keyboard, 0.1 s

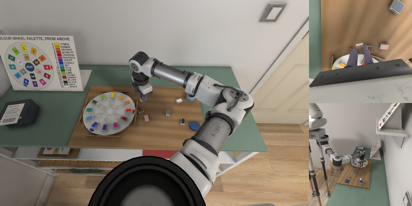R -58 590 477, 0 100 1, 55 1 -84, 18. Base. Head -7 53. Camera 668, 0 80 60, 100 0 0

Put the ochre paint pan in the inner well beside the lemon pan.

> a15 r1 w1 q4 x18
